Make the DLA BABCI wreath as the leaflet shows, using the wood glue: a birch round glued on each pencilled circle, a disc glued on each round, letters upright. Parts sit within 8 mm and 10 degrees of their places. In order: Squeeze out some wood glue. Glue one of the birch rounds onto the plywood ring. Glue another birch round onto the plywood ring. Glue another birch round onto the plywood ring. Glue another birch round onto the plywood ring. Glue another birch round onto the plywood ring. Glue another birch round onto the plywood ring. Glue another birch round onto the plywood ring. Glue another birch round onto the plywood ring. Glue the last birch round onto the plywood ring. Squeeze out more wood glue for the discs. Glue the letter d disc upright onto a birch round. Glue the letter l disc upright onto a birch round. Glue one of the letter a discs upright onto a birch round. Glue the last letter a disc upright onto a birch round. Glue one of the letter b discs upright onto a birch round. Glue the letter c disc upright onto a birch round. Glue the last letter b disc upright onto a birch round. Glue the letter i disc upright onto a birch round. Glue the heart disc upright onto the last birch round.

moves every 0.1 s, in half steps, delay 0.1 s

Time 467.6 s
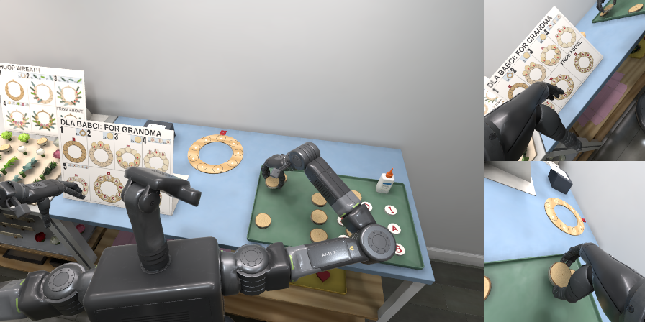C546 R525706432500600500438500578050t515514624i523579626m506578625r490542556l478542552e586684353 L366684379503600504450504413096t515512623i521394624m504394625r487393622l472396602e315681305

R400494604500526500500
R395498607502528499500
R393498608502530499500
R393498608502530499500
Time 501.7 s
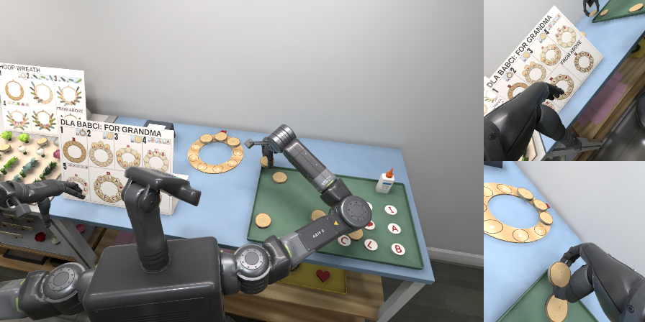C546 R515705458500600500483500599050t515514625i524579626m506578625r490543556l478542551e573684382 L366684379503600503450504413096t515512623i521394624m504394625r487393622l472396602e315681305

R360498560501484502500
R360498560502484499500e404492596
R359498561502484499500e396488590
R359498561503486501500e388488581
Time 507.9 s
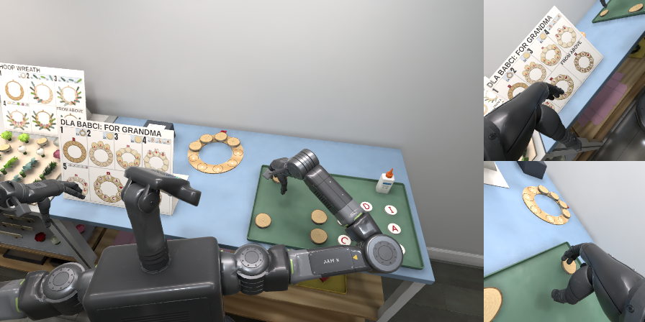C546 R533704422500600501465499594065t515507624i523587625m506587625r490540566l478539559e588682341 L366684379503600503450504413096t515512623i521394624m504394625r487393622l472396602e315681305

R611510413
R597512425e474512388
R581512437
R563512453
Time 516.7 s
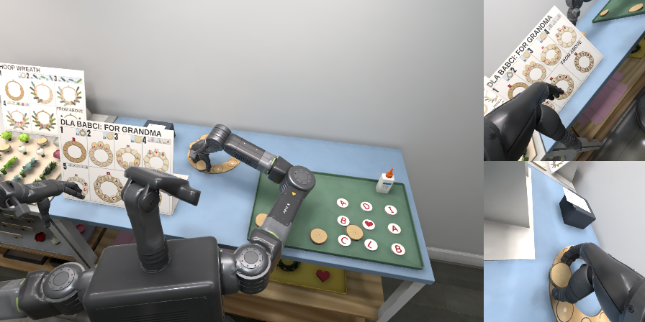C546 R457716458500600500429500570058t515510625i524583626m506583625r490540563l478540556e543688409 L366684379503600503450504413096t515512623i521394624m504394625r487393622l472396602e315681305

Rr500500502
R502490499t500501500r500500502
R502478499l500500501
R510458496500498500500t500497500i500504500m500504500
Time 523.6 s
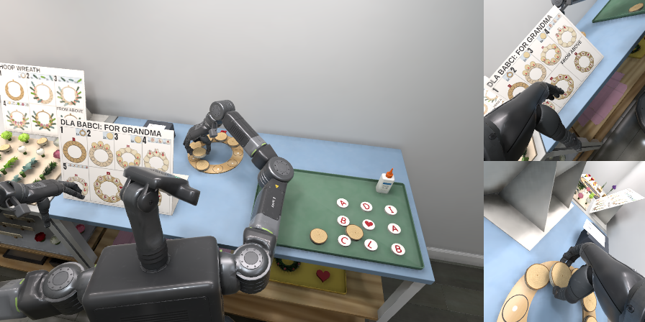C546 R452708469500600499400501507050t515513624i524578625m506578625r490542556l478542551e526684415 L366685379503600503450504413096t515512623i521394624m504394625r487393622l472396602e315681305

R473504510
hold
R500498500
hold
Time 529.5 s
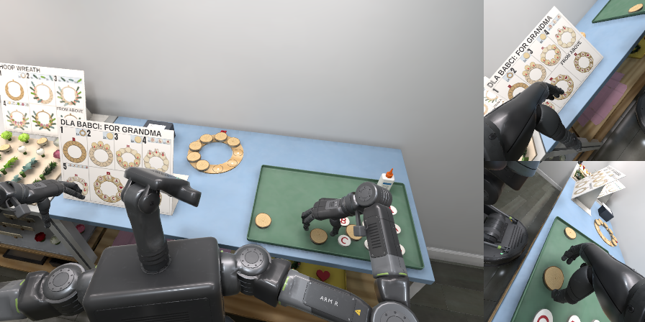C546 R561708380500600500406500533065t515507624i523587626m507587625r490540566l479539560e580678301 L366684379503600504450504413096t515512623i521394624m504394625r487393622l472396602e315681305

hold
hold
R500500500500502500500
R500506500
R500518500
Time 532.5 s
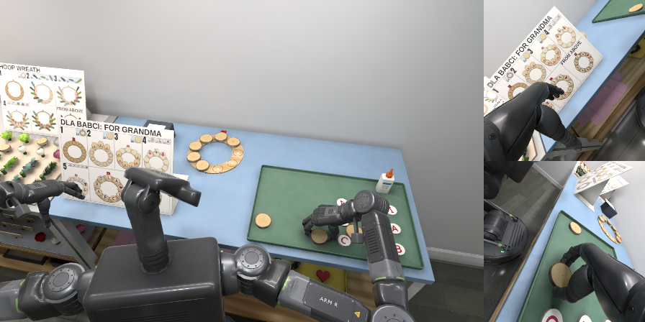C546 R561716380500600500406500534050t515513625i523578625m507578625r490541557l479541552e580680300 L366684379503600504450504413096t515512623i521394624m504394625r487393622l472396602e315681305

hold
Rr500501499l500501499
R500496500
R500484500
R497468502
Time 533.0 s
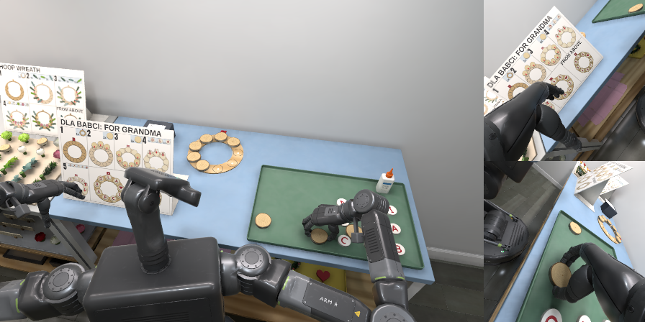C546 R561716380500600500406500534050t515513625i523578625m506578625r490542556l478542551e580680300 L366684379503600504450504413096t515512623i521394624m504394625r487393622l472396602e315681305

R484448512500502500500
R466440529498504501500
R436456557500512500500
R409480581500518500500
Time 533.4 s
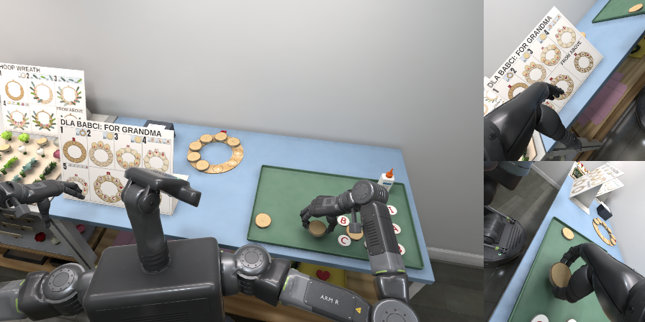C546 R557706383500600500407500536050t515513625i523578625m507578625r490542556l478542551e581678303 L366684379503600504450504413096t515512623i521394624m504394625r487393622l472396602e315681305

R393494596500524500500
R386498600500530500500
R384500602501536502500
R384500602501542502500
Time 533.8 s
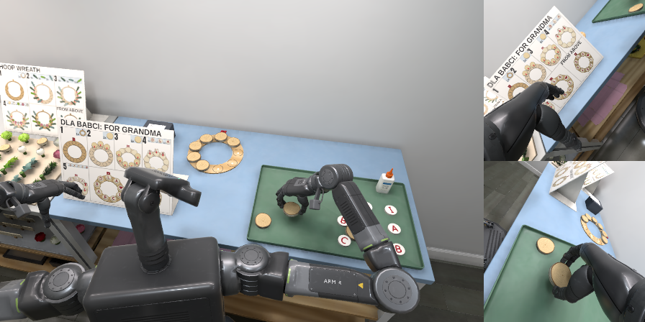C546 R537705401501600499414501551050t515513625i523578625m506578625r490542556l478542551e586676320 L366684379502600504450504413096t515512623i521394624m504394625r487393622l472396602e315681305

R386498600503544501500
R386498600503548501500
R384498602503550501500e459556694
R384498602503552501500e436542690
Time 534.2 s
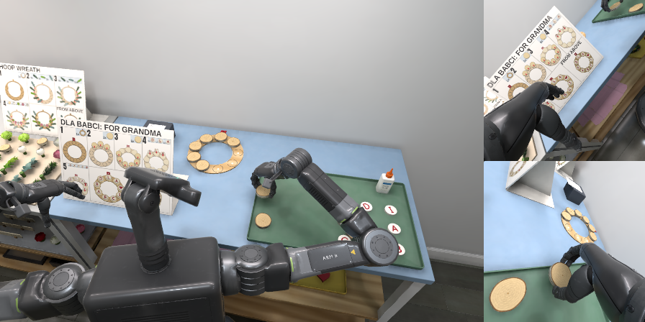C546 R512705422500600499436501577050t515513625i523578625m507578625r490542556l478542551e584686360 L366684379502600503450504413096t515512623i521394624m504394625r487393622l472396602e315681305

R384498602502550499500
R388502599502544499500t500513498r500501500
R392508595502532499500
R399510587503520498500
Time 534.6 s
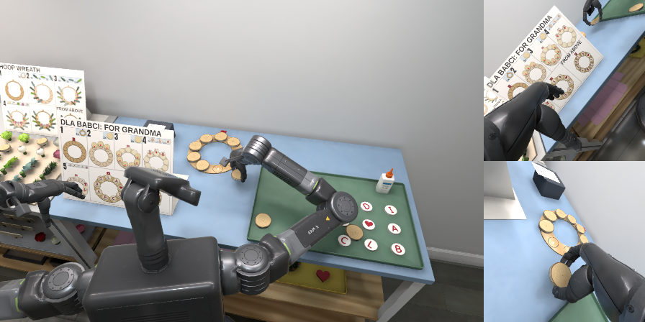C546 R492706439499600498459501591050t515513624i523578625m507578625r490543556l478542551e571690385 L366684379503600503450504413096t515512623i521394624m504394625r487393622l472396602e315681305

R415512575503512498500
R434512561
R456510542
R470504528503500501500e472496520
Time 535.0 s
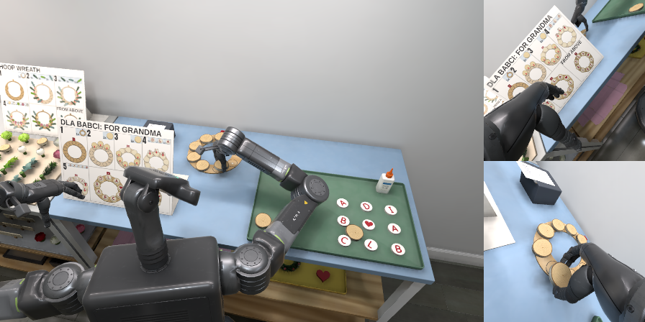C546 R476708453500600499465501594050t515514624i523578625m507578626r490543556l478542551e553691402 L366684379503600503450504413096t515512623i521394624m504394625r487393622l472396602e315681305

R487502513
hold
hold
R502498499
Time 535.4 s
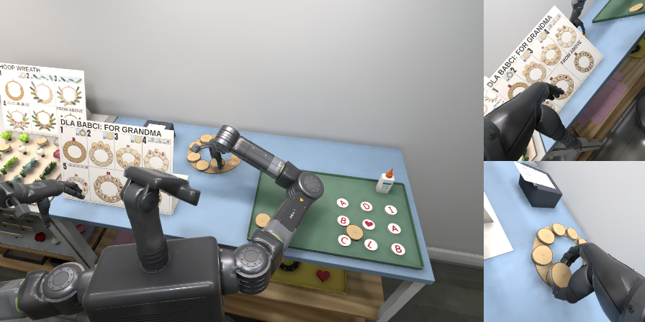C546 R473709456500600500465500594050t515514624i523578625m507578626r490543556l478542551e549691405 L366684379503600503450504413096t515512623i521394624m504394625r487393622l472396602e315681305

hold
R502504499
R501514497
R501524497
R501526497
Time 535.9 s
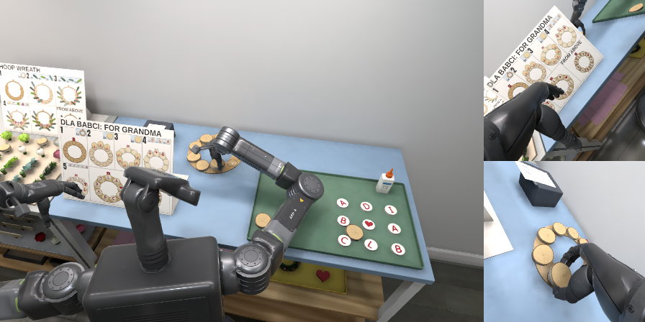C546 R473711456500600500465500594050t515513624i523578625m507578626r490543556l478542551e550692405 L366684379503600503450504413096t515512623i521394624m504394625r487393622l472396602e315681305

R502522499
R502518499
R502512499t500506500i500497500m500496499
R501506497t500499500i500499500m500499500
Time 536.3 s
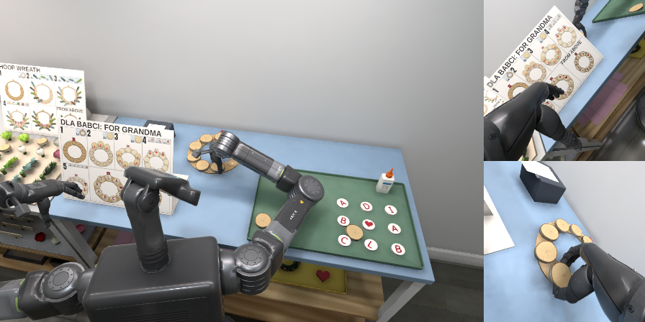C546 R473716456500600500465500594050t515513624i524578625m507578626r490543556l478542551e550694404 L366684379503600503450504413096t515512623i521394624m504394625r487393622l472396602e315681305

Ri500501500m500501500
Rt500499500i500502500m500502500
Rt500499500i500503500m500503500
Rt500498500i500503500m500503500
hold
Rt500499500r500498503l500498503
Rr500497504l500499503
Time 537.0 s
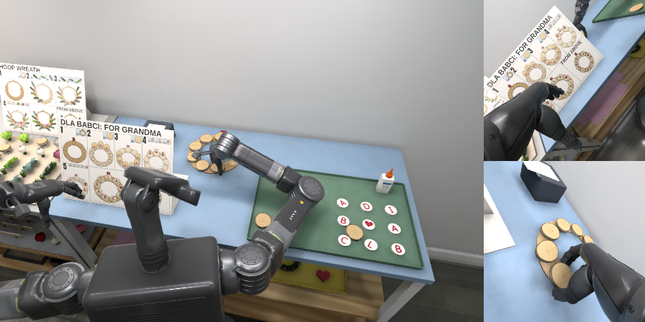C546 R473716456500600500465500594058t515510624i524582625m507582626r490543556l478542551e550694404 L366684379503600503450504413096t515512623i521394624m504394625r487393622l472396602e315681305

Rt500501500r500498506l501498505
Rl500499503
Rl500500503
Rr500500502l500500503
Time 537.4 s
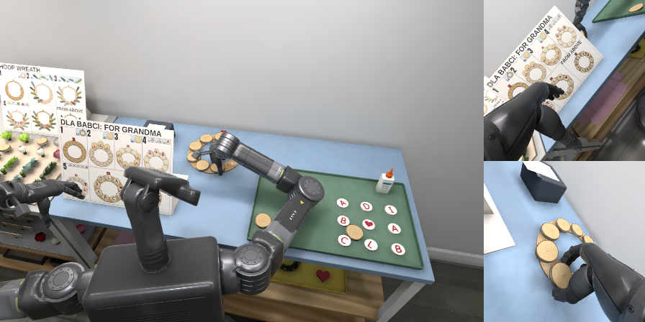C546 R473716456500600500465500594058t514510624i524582625m507583626r490540562l478540556e550694404 L366684379503600503450504413096t515512623i521394624m504394625r487393622l472396602e315681305

Rr500500502l501500502
Rr500500502
Rr500500502l500500501
R503496498
Rl500499501
hold
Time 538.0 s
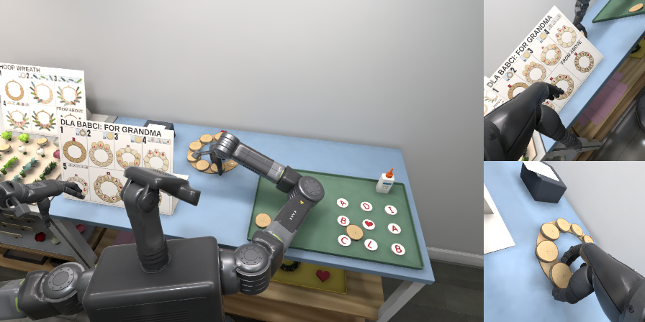C546 R473716456500600500465500594057t515510624i524582625m507583626r490540566l478540559e550694404 L366684379503600503450504413096t515512623i521394624m504394625r487393622l472396602e315681305

hold
R501484497
R502466496500498500500t500498500i500503500m500503500
R506444491500490500500t500497500i500504500m500504500
R512436485500478500500
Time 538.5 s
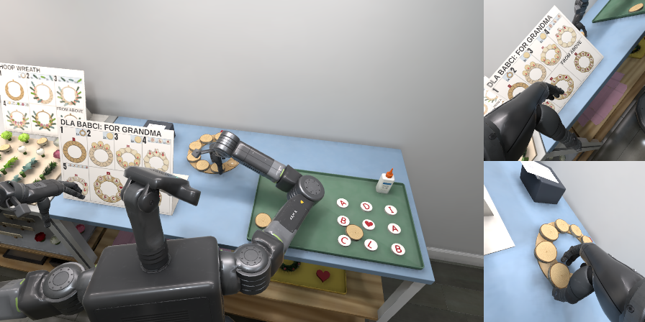C546 R473713455500600500465500594058t514510624i524583625m507583626r490540566l478539559e550693404 L366684379503600503450504413096t515512623i521394624m504394625r487393622l472396602e315681305

R521454473500458500500
R528476461500440500500
R533496455500430500500
R532498454500426500500
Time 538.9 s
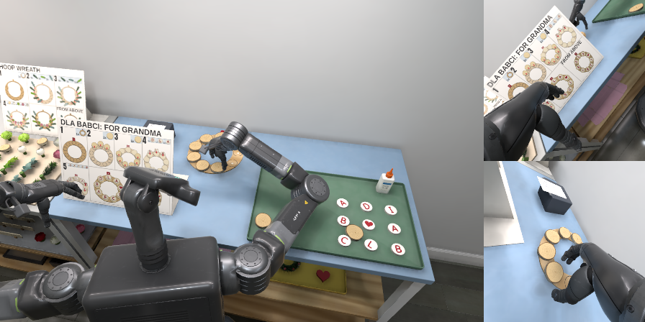C546 R477705450501600500438500578064t514508624i524586625m507586626r490540566l478539559e557691400 L366684379503600503450504413096t515512623i521394624m504394625r487393622l472396602e315681305

R532498454498426501500
R532498454498426501500e527506476
R534498453498426501500
R532498454500426500500
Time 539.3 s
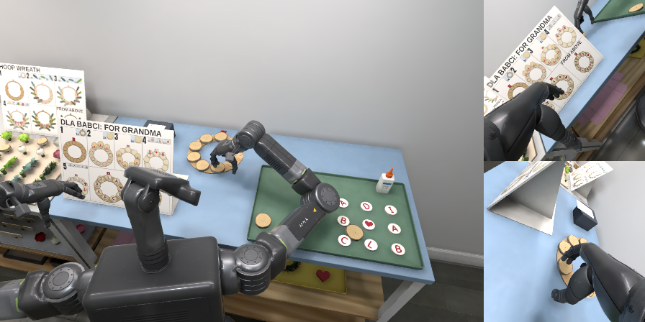C546 R482705442500600500410500545064t514508624i524586625m507586626r490540566l478539559e561693396 L366684379503600503450504413096t515512623i521394624m504394625r487393622l472396602e315681305

R532498454500426500500
R531500452498426501500
R533498451498426501500
R531498452499426498500
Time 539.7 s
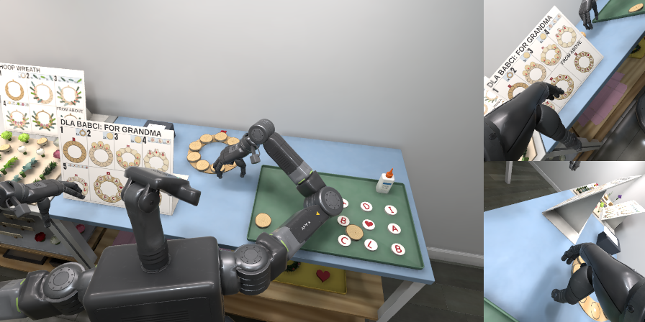C546 R488704433500600501400500496064t514508624i524586625m507586626r490540566l478539559e563695394 L366684379503600503450504413096t515512623i521394624m504394625r487393622l472396602e315681305

R532500454499424498500
R532500454499424498500e493490507
R532500454499426498500e501472502
R533498451499426498500e510456496
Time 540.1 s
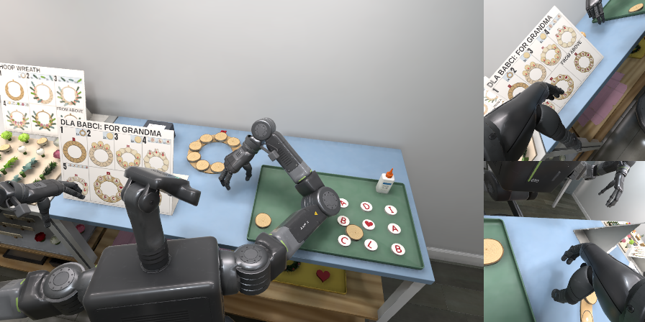C546 R495705425499600500414500449064t514508624i524586625m507586626r490540566l478539559e561695395 L366684379503600503450504413096t515512623i521394624m504394625r487393622l472396602e315681305

R538500445499426498500e514456491
R545502436499428498500e523456481
R554506421500442500500e540468458
R562512407500458500500e553486438
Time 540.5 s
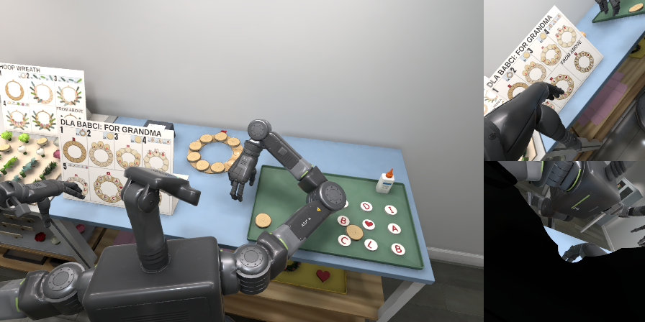C546 R502705414500600500449500414064t514508624i524586625m507586626r490540566l478539559e564687393 L366684379503600503450504413096t515512623i521394624m504394625r487393622l472396602e315681305

R561514409500478500500e554498428
R552514425
R535510447
R522508464
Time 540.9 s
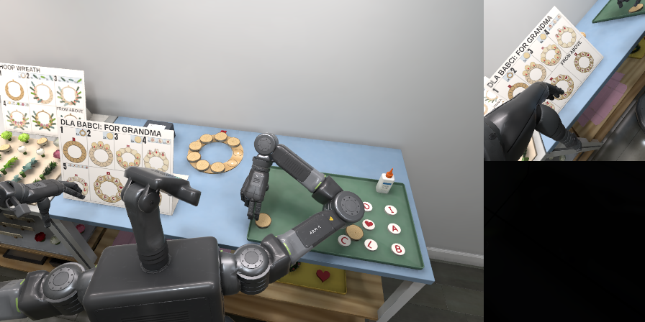C546 R513707398499600501467501406064t514508624i524586625m507586626r490540566l478539559e575685380 L366684379503600504450504413096t515512623i521394624m504394625r487393622l472396602e315681305

R512502481499500498500
hold
hold
hold
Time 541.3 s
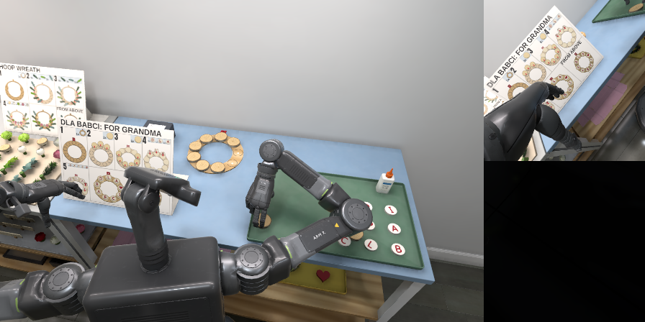C546 R516708394500600500467500406064t514508624i524586625m507586626r490540566l478539559e578685376 L366684379503600503450504413096t515512623i521394624m504394625r487393622l472396602e315681305

R500512500
R502524499
R502532499
R502528499
R501522497
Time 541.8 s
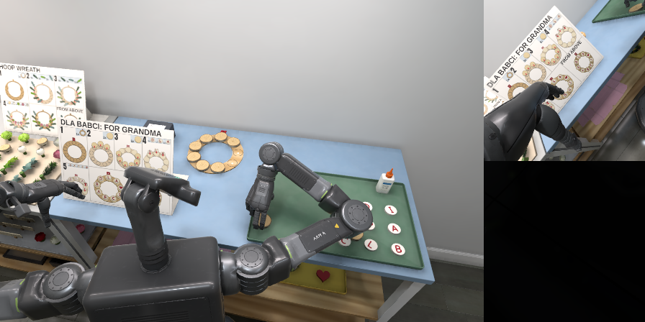C546 R516712394500600500466500406064t514508624i524586625m507586626r490540566l478539559e578687375 L366684379503600503450504413096t515512623i521394624m504394625r487393622l472396602e315681305

R499514498t501504500i500497500m500497500
R499506498t501506500i500495500m500495500
Ri500495500m500495500
Rt500505500i500495500m500495500
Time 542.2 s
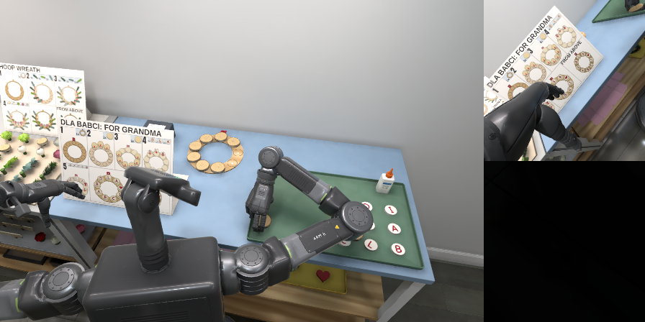C546 R516716394500600500466500406058t515511624i524583625m507584626r490540566l478539559e578687374 L366684379503600503450504413096t515512623i521394624m504394625r487393622l472396602e315681305

Rt500504500i500495500m500495500
Rt500499500i500499500m500495500
Rt500503500i500499500m500499500
Rt500508500i500498500m500498499r500500498l501500499
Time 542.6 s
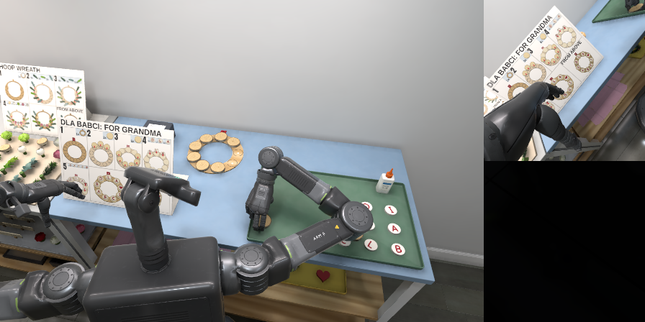C546 R516716394500600500466500406052t515512624i524580626m506579626r490540566l478539559e578687374 L366684379503600503450504413096t515512623i521394624m504394625r487393622l472396602e315681305

Rt501514499i499495500m500496499r500500497l501500497
Ri499495499
Ri499493499m500493498r500500497l501500497
Rr500500497
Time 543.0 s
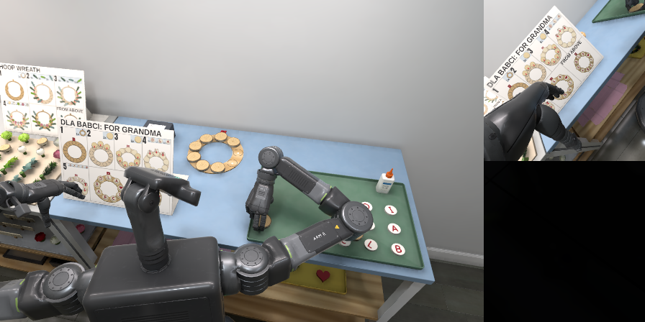C546 R516716394500600500466500406050t515515625i524580625m506580626r490540563l479539557e578687374 L366684379503600503450504413096t515512623i521394624m504394625r487393622l472396602e315681305

Rl501501498
Rt500512498m500494499r500500497l500500498
hold
Rr500501497l500500498
R502492499
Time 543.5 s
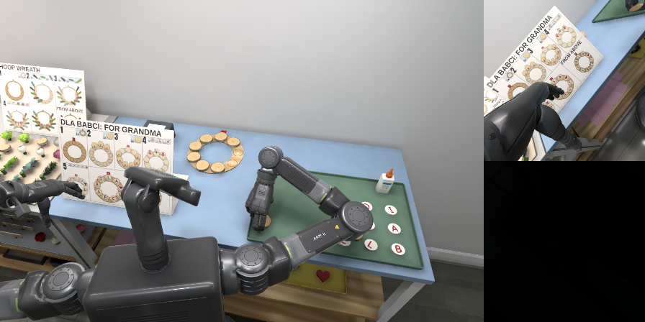C546 R516716394500600500466500406050t515514624i524579625m506579625r491540559l479539554e578687374 L366684379503600503450504413096t515512623i521394624m504394625r487393622l472396602e315681305

R502476499
R498458508500506500500r499501499l500501499
R493440523500516500500
R486446549500532500500
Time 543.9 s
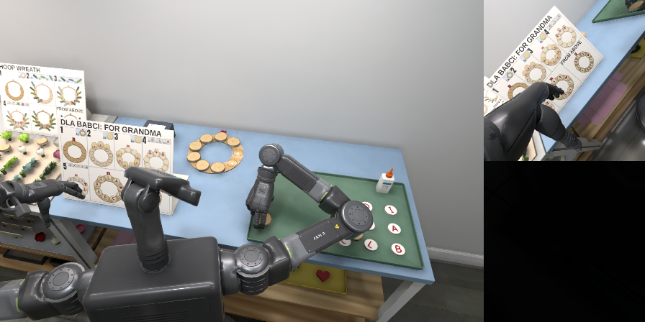C546 R516711395500600500464500407050t515514624i524579625m506579625r490541557l479540552e577686376 L366684379503600503450504413096t515512623i521394624m504394625r487393622l472396602e315681305

R479466579500550500500r500501499l500501499e483486530
R473488603500566500500
R472496613500572500500
R469498616500574500500
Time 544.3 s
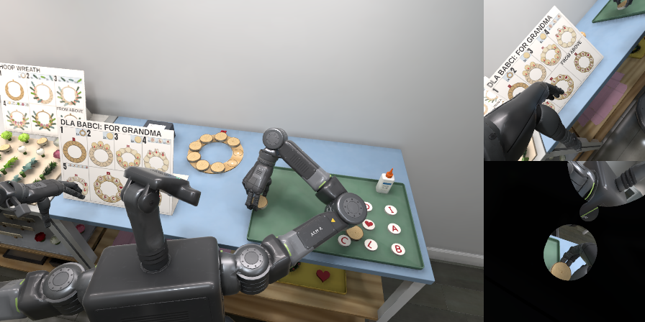C546 R511705411500600499434500425050t515514624i524579625m506579625r490542556l478541551e573684383 L366684379503600503450504413096t515512623i521394624m504394625r487393622l472396602e315681305

R471500618503574501500
R471500618503576501500e477494531
R471498615503576501500e476490529
R468498622502574499500e469490536
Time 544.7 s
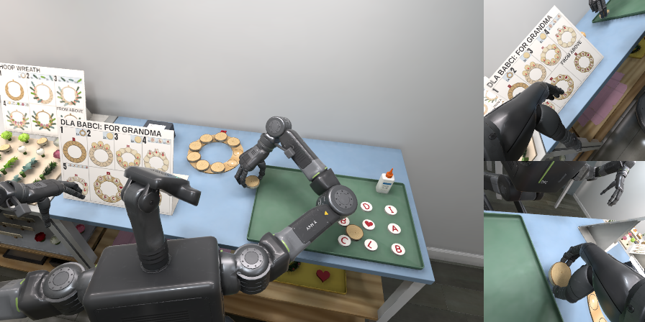C546 R506705431500600499409499459050t515514624i524579625m506579625r490542556l478541551e569684388 L366684379503600503450504413096t515512623i521394624m504394625r487393622l472396602e315681305

R466500630503570498500e458490543
R466508633502560499500e446492553
R466510630504544500500e433492559
R471514615503526501500e426494559
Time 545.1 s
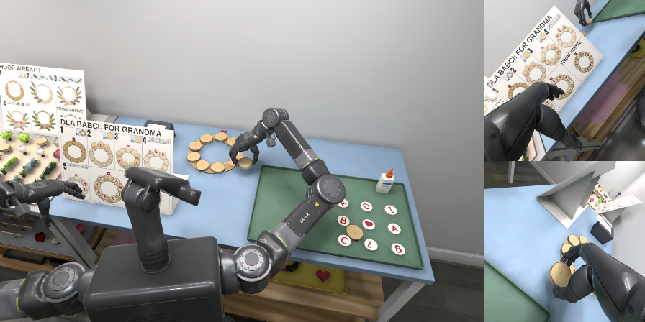C546 R499705455500600499400500504050t515514624i524579625m506579625r490542556l478541551e561682396 L366684379503600503450504413096t515512623i521394624m504394625r487393622l472396602e315681305

R475512596504512500500
R482510573
R487508551
R492504529502500499500
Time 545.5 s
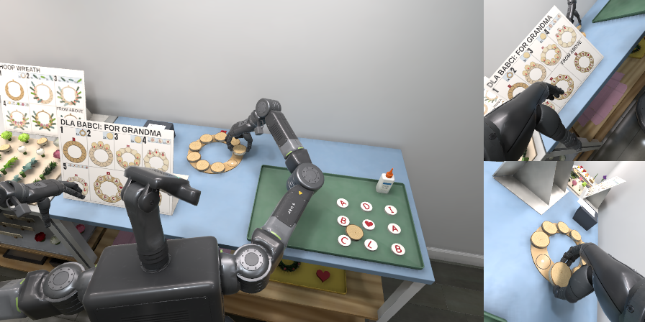C546 R493708476500600499401500517050t515514624i524579625m506579625r490542556l478541551e544681408 L366684379503600503450504413096t515512623i521394624m504394625r487393622l472396602e315681305

R498500511
hold
hold
hold
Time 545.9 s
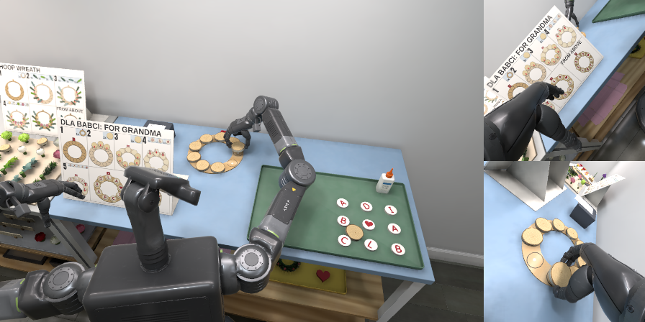C546 R493709479500600500401500517050t515514624i524579625m506579625r490542556l478541551e542680409 L366684379503600503450504413096t515512623i521394624m504394625r487393622l472396602e315681305

R502508499
R503518498
R502526496
R502526496
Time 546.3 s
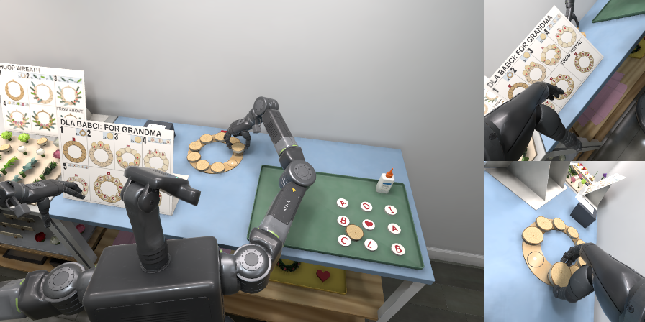C546 R493710479500600500401500517050t515514624i524579625m506579625r490542556l478541551e543681409 L366684379503600503450504413096t515512623i521394624m504394625r487393622l472396602e315681305

R501522497
R502514499t501509499i500495499m500495499r500501500
R502508499t500503500i500498500m500498500
Rt500499500i500501500m500501500r500499500
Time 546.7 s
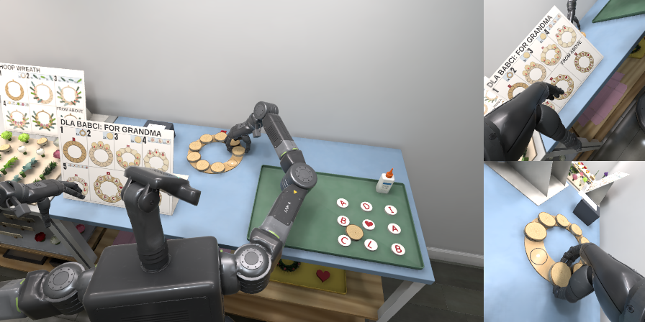C546 R493715479500600500401500517050t515514624i524579625m506579625r490542556l478541551e544684408 L366684379503600503450504413096t515512623i521394624m504394625r487393622l472396602e315681305

Rt500499500i500502500m500502500r500499500
Rt500499500i500502500m500502500
Rt500498500i500503500m500502500
Rm500502500
Rt500498500i500501500r500500502l500499501
Rt500499500r500500504l500499503
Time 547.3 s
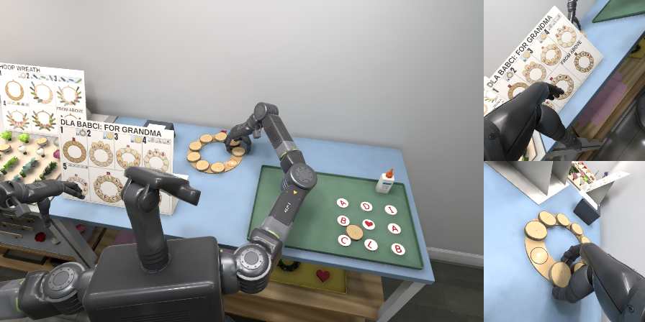C546 R493716479500600500401500517057t515511624i524583625m507582625r490542556l478541551e544684408 L366684379503600503450504413096t515512623i521394624m504394625r487393622l472396602e315681305

Rr500499503l501497504
Rr500499506l501499505
hold
Rr500500504l500500502
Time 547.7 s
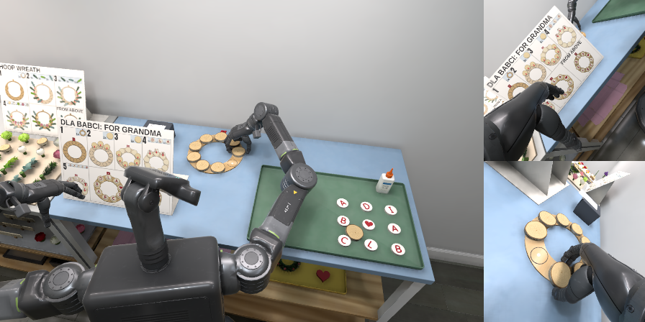C546 R493716479500600500401500517058t515510624i524583625m507583625r490541561l479539555e544684408 L366684379503600503450504413096t515512623i521394624m504394625r487393622l472396602e315681305

Rl500500502
R499490498r500500502
R499476498l500500502
R506456491t500497500i500503500m500504500
